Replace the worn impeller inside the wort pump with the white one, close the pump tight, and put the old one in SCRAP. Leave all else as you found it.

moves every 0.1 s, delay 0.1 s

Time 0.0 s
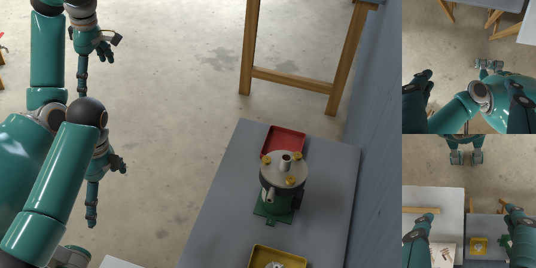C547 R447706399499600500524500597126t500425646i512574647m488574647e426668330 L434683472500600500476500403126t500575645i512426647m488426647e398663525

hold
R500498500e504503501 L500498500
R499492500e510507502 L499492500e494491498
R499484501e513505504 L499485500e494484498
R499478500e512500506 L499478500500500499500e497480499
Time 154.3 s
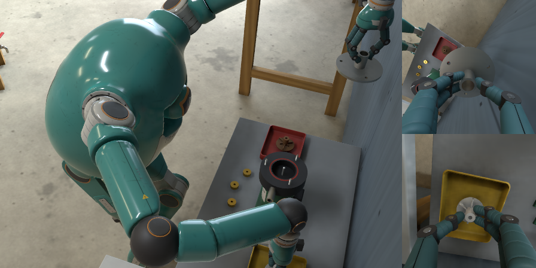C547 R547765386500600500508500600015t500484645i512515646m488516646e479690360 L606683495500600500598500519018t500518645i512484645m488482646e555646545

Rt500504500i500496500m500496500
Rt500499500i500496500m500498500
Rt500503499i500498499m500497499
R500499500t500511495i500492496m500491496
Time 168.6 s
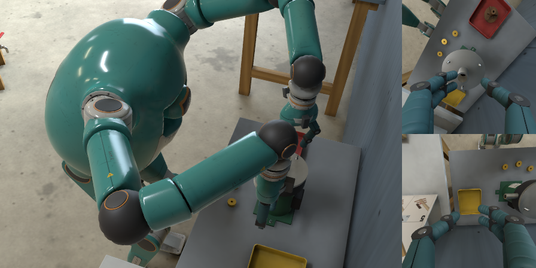C547 R534711391501600500531500595033t500474646i512524647m488525646e468668359 L559713444502600501597498524042t500530645i512471647m488471647e552649518

R488509550500493500500 L534479536
R487510552500492500500 L535479536
R487510552501492501500e524498510 L535480536
R487511552501492501500 L534480536
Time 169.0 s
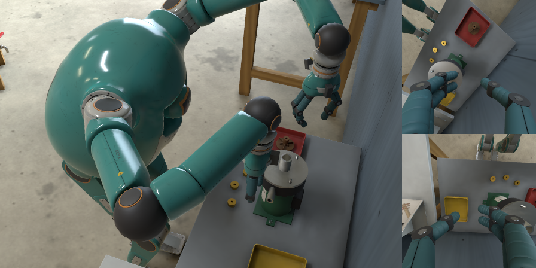C547 R528715412501600499521501598033t500475646i512524647m488525646e475669361 L573703460502600501597498524042t500530645i512471647m488471647e554647532

R488517550500492500500 L534479536
R489525545500492500500 L534478536e499495518
R492537534501495500500 L534479536501500499500e498495515
R494547523501498500500 L534479535
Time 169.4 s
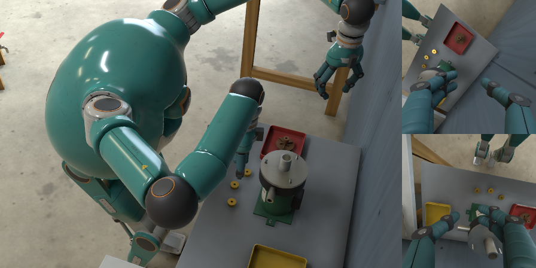C547 R523723433500600499509501600033t500475646i512524647m488525646e488670368 L588694476501600501597499524042t500530645i512471647m488471647e555647542

R497553511 L533481533
R499554503 L530482530
R500553500e504529500 L523487523
R500549500e503526501 L514491515
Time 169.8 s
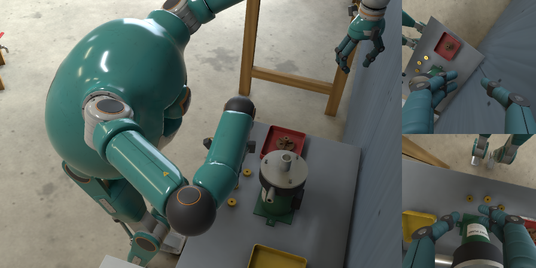C547 R521745439500600499508501600033t500475646i512524647m488525646e495682370 L602685491502600501597498524042t500530645i512471647m488471647e555646546

R500538499 L507495508
R500527499
R500520499
R500515500
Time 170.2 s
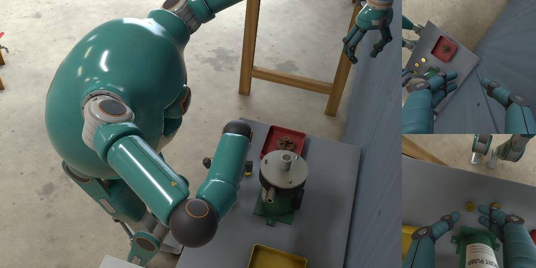C547 R521762439500600500508500600033t500475646i512524647m488525646e496691370 L606683495502600501597498524042t500530645i512471647m488471647e555646546

R500507500
R500502500
hold
hold
R500505500
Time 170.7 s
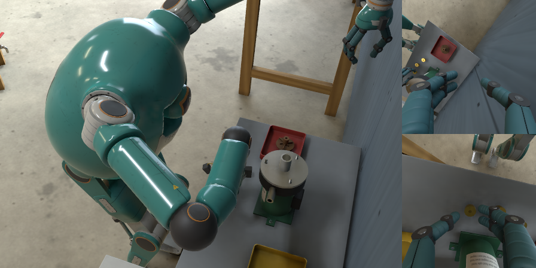C547 R521766439500600500508500600033t500475646i512524647m488525646e496694370 L606683495502600501597498524042t500530645i512471647m488471647e555646545

R500511500
R500514500
R500512500
R501507499
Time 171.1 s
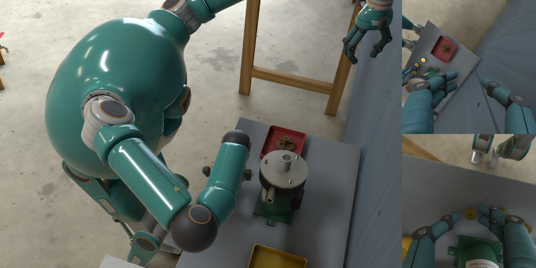C547 R521770439500600500508500600033t500475646i512524647m488525646e496697371 L606683495502600501597498524042t500530645i512471647m488471647e555646545

hold
R500501500
hold
Rt500505500i500496500m500497501
Rt500513500i500488500m500489500
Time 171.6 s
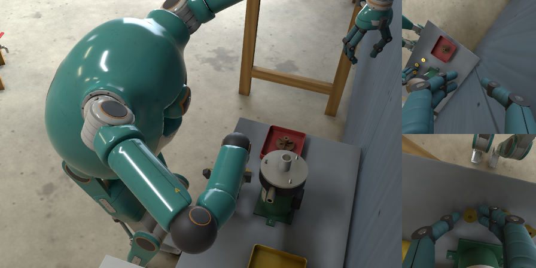C547 R521771440500600500508500600033t500475646i512524647m488525646e496698371 L606683495502600501597498524042t500530645i512471647m488471647e555646545

Rm500488500
Rt500503499i500498499m500497499
Rt500509495i500493497m500494497
Rt500517492i500488495m500488495
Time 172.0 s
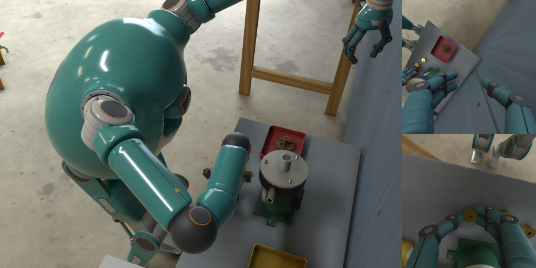C547 R521771439500600500508500600017t500483646i512517647m488518647e496698371 L606683495502600501597498524042t500530645i512471647m488471647e555646545

Rt500520490i500484494m500485494
Rt500518491m500485494
R500499500t500518492m500484494
R500492500t500517492
